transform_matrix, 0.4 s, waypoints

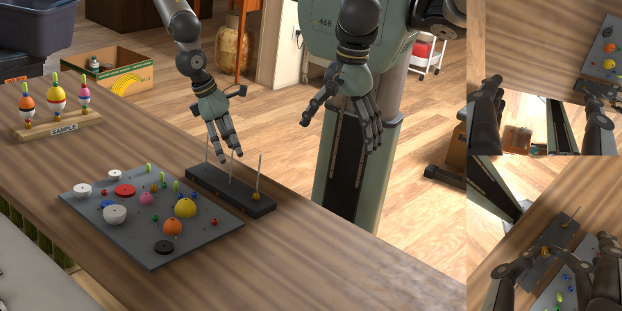R 384 -148 154, -26 42 -87, 85 53 0, 13, tips 0 -16 146, 23 87 141, 0 15 147, -23 87 141. L 527 189 346, 0 0 -100, 0 -100 0, 126, tips 0 76 145, 23 -74 147, 0 -74 147, -23 -74 147. Base. Camera 1559 603 844, -75 -47 -46, -57 82 8
right matrix: -0.460 0.847 -0.265 0.384 0.734 0.531 0.423 -0.148 0.499 0.000 -0.867 0.154; gripper: 0.013; thumb: 0.000 -0.016 0.146; index: 0.023 0.087 0.141; middle: 0.000 0.015 0.147; ring: -0.023 0.087 0.141
left matrix: 1.000 0.000 -0.003 0.527 0.000 -1.000 0.001 0.189 -0.003 -0.001 -1.000 0.346; gripper: 0.126; thumb: 0.000 0.076 0.145; index: 0.023 -0.074 0.147; middle: 0.000 -0.074 0.147; ring: -0.023 -0.074 0.147
base: 0.000 0.000 0.000

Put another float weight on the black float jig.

right matrix: -0.461 0.847 -0.264 0.383 0.734 0.531 0.423 -0.148 0.498 0.001 -0.867 0.085; gripper: 0.001; thumb: 0.000 -0.010 0.144; middle: 0.000 0.005 0.144
